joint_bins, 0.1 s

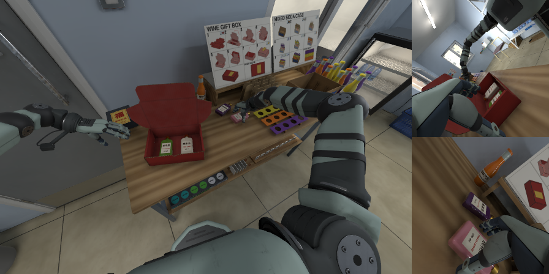R joints 114 46 37 74 24 -10 -62, 630 -366 823, 1 0 -100, 98 17 1, 81, tips 13 -7 104, 18 86 105, 3 86 106, -10 86 102. L joints 122 45 40 75 5 -75 -108, 516 215 955, -5 -34 -94, 16 92 -35, 81, tips 13 11 103, 18 -89 104, 3 -90 105, -10 -90 102. Torso joints 641. Base. Camera 127 -21 1367, 59 -17 -79, -28 -96 0

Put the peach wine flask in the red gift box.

128 128 128 128 128 128 128 221 128 131 128 128 125 128 128 125 128 128 126 128 128 128 128 128 128 128 128 255 128 128 128 128 128 128 128 128 128 128 128 128 128 128 128 128
